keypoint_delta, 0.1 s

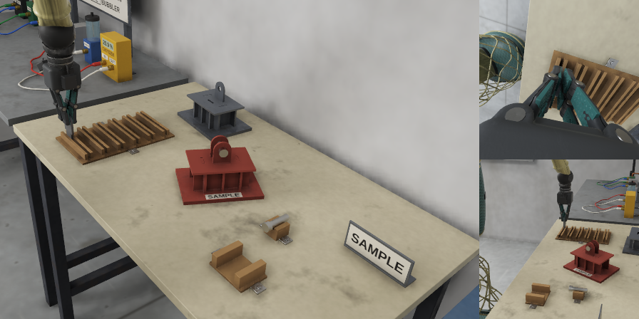R -420 624 1216, 1 100 0, 75 0 66, 6. Base. Camera 708, 4 51 86, 100 -8 0

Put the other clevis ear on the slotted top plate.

R502458501505500504496500497
